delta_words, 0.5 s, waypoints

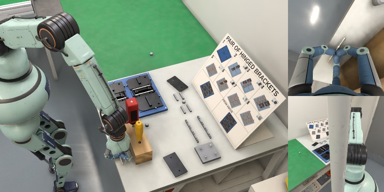R -103 1129 689, 1 100 1, 93 -1 36, 4, tips 0 -11 131, 7 6 131, -7 6 131. Base. Camera 1927, 0 74 67, 100 1 0

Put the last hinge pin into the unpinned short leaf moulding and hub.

R up 39 away 1 close 4t500502500i499498499m501498499 B500500500
